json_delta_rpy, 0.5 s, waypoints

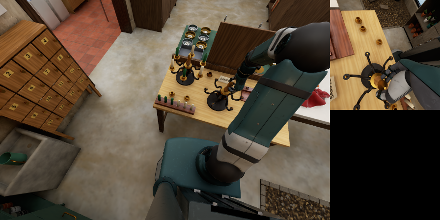R 557 -137 233, 57 19 -80, -76 -25 -60, 31, tips 14 25 124, 24 71 125, 5 70 125. Base. Camera 0 184 886, 43 8 -90, 17 -98 0

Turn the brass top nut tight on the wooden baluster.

{"arm": {"position": {"x": 3.3, "y": -2.7, "z": -0.1}, "rotation": {"roll": -0.2, "pitch": -0.4, "yaw": 65.4}, "thumb": {"thumb_x": -0.6, "thumb_y": -0.5, "thumb_z": -0.1}, "index": {"index_x": 0.0, "index_y": -0.7, "index_z": 0.0}, "middle": {"middle_x": 0.0, "middle_y": -1.2, "middle_z": 0.0}}}
